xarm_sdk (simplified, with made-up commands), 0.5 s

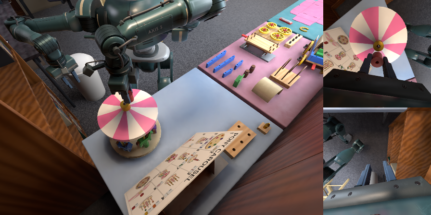R 317 -279 181, -1 1 -100, 84 -54 -2, 35. L 474 43 306, 0 0 -100, -100 -2 0, 31. Base. Camera 813 203 750, -55 -7 -83, -8 100 -3
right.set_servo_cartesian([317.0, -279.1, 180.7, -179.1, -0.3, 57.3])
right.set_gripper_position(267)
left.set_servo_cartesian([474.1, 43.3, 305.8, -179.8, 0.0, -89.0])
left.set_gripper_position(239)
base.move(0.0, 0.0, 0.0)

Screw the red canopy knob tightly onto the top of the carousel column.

left.set_servo_cartesian([473.8, 33.6, 301.5, -179.8, -0.1, -89.2])
left.set_gripper_position(2)
base.move(-0.2, 0.0, 0.0)
